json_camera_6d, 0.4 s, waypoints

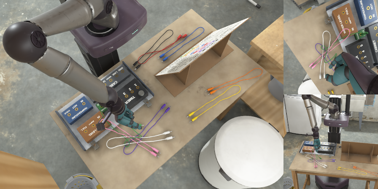R -23 139 1062, 78 51 36, -47 11 88, 10, tips 15 29 125, 15 64 125, 6 43 74, -10 40 66, -21 39 59. Base. Camera 1149, -5 -38 -92
{"arm": {"position": [-0.023, 0.139, 1.062], "rotation": [-0.409, 0.853, -0.323, -0.471, 0.106, 0.876], "gripper": 0.010, "thumb": [0.015, 0.029, 0.125], "index": [0.015, 0.064, 0.125], "middle": [0.006, 0.043, 0.074], "ring": [-0.010, 0.040, 0.066], "little": [-0.021, 0.039, 0.059]}, "base": [0.000, 0.000, 0.000]}

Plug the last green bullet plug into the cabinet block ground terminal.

{"arm": {"position": [-0.024, 0.132, 1.068], "rotation": [-0.527, 0.850, -0.009, -0.229, -0.132, 0.964], "gripper": 0.010, "thumb": [0.015, 0.029, 0.125], "index": [0.015, 0.064, 0.125], "middle": [0.006, 0.043, 0.074], "ring": [-0.011, 0.040, 0.066], "little": [-0.021, 0.039, 0.059]}, "base": [0.000, 0.000, 0.000]}
